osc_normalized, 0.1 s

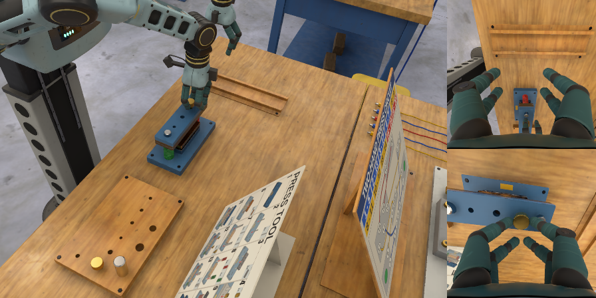R 437 50 136, 0 0 -100, -15 99 0, 24, tips 19 -20 131, 19 20 131, -19 10 129, -19 -11 129. L 398 263 191, 0 0 -100, 100 1 0, 66, tips 19 41 131, 19 -41 131, -19 -41 131, -19 41 131. Camera 791 -629 803, -24 62 -74, 90 43 7

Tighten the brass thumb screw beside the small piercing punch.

[-0.002, 0.006, 0.002, 0.000, 0.001, 0.093, 0.40, 0.000, -0.014, 0.000, 0.000, 0.010, 0.000, 0.000, 0.025, 0.006, 0.000, -0.022, 0.006, 0.000, 0.000, 0.000, 0.000, 0.000, 0.000, -0.20, 0.000, 0.000, 0.000, 0.000, 0.000, 0.000, 0.000, 0.000, 0.000, 0.000, 0.000, 0.000]
